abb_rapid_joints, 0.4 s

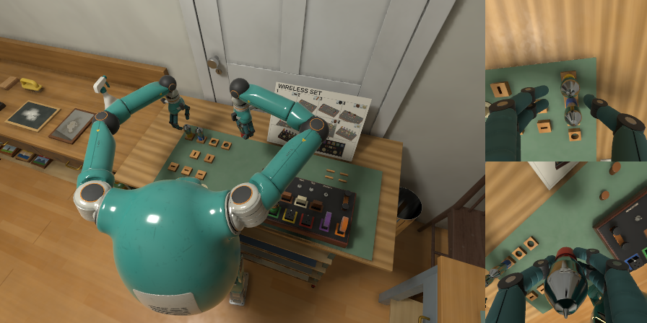R joints 91 64 -61 107 -81 98 26, 444 -189 234, -1 1 -100, -79 -61 0, 23, tips 0 -22 145, 12 18 147, -12 18 146. L joints 96 39 -77 62 -86 86 17, 590 131 141, 0 -1 -100, 90 -44 0, 51, tips 0 35 145, 12 -34 147, -12 -34 147. Torso joints 473. Base. Camera -306 -305 1118, 56 11 -82, 7 -99 -8
T_ROB_R: MoveAbsJ [91.5,64.5,-61.2,106.8,-80.9,97.8,26.0], vmax, fine, tool0;
T_ROB_R: g_MoveTo 23.1;
T_ROB_R: Set_thumb [0.0,-22.0,145.2];
T_ROB_R: Set_index [11.5,18.3,146.7];
T_ROB_R: Set_middle [-11.5,18.1,146.2];
T_ROB_L: MoveAbsJ [96.1,39.1,-77.2,62.3,-86.0,86.1,16.6], vmax, fine, tool0;
T_ROB_L: g_MoveTo 51.5;
T_ROB_L: Set_thumb [0.0,34.7,145.4];
T_ROB_L: Set_index [11.5,-33.9,146.6];
T_ROB_L: Set_middle [-11.5,-34.0,147.0];
Set_torso [472.6];
Set_base [0.0,0.0,0.0];

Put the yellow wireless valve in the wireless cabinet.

T_ROB_R: MoveAbsJ [91.5,64.4,-61.2,106.7,-80.9,97.8,26.0], vmax, fine, tool0;
T_ROB_R: g_MoveTo 8.1;
T_ROB_R: Set_thumb [0.0,-9.9,141.2];
T_ROB_R: Set_index [11.5,8.1,143.6];
T_ROB_R: Set_middle [-11.5,9.0,143.3];
T_ROB_L: MoveAbsJ [95.1,36.9,-77.6,58.9,-86.7,84.9,15.0], vmax, fine, tool0;
T_ROB_L: g_MoveTo 51.6;
T_ROB_L: Set_thumb [0.0,34.6,144.9];
T_ROB_L: Set_index [11.5,-34.6,146.1];
T_ROB_L: Set_middle [-11.5,-34.7,146.5];
Set_base [0.0,0.1,0.0];
